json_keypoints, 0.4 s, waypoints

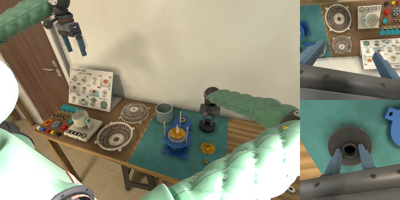R 887 -193 827, 0 0 -100, -21 98 0, 37. L 516 350 1334, 0 0 -100, 8 100 0, 110. Base. Camera 108 -363 1571, 64 49 -59, 56 -82 -8
{"right": {"points": [887.3, -192.9, 946.9, 893.1, -221.2, 826.9, 881.2, -165.3, 826.8]}, "left": {"points": [515.7, 349.9, 1454.2, 520.9, 414.4, 1334.0, 511.0, 284.8, 1334.3]}, "base": [0.0, 0.0, 0.000]}

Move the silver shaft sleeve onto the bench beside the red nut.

{"right": {"points": [886.3, -192.7, 957.6, 893.2, -225.3, 837.6, 879.4, -160.5, 837.6]}, "left": {"points": [515.8, 350.1, 1454.1, 520.9, 414.6, 1334.0, 511.0, 285.0, 1334.3]}}
